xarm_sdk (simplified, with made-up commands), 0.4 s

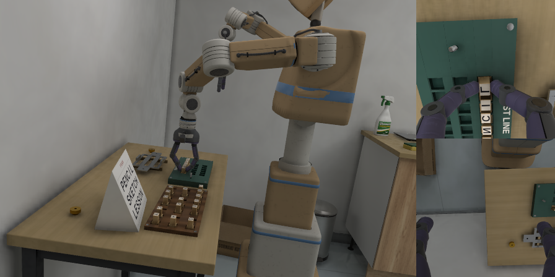R 354 -206 307, 0 0 -100, 0 100 0, 126, tips 0 -74 146, 0 74 147. L 411 182 41, 0 0 -100, 100 8 0, 10, tips 0 13 146, 0 -14 146. Base. Camera 170 1370 443, 13 -96 -23, -98 -16 11
right.set_servo_cartesian([353.7, -205.9, 307.1, 179.9, -0.1, 180.0])
right.set_gripper_position(850)
right.move_thumb(0.0, -74.4, 146.1)
right.move_index(0.0, 73.6, 146.7)
left.set_servo_cartesian([410.6, 182.2, 40.6, -179.9, -0.1, 94.4])
left.set_gripper_position(70)
left.move_thumb(0.0, 12.9, 146.2)
left.move_index(0.0, -14.2, 146.4)
base.move(0.0, 0.0, 0.0)

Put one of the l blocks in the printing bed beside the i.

right.set_servo_cartesian([353.7, -205.6, 307.2, 179.9, -0.1, 180.0])
left.set_servo_cartesian([408.1, 183.7, 51.3, -179.8, 0.0, 94.4])
left.set_gripper_position(128)
left.move_thumb(0.0, 17.6, 146.0)
left.move_index(0.0, -18.0, 146.3)
base.move(0.0, 0.1, 0.0)
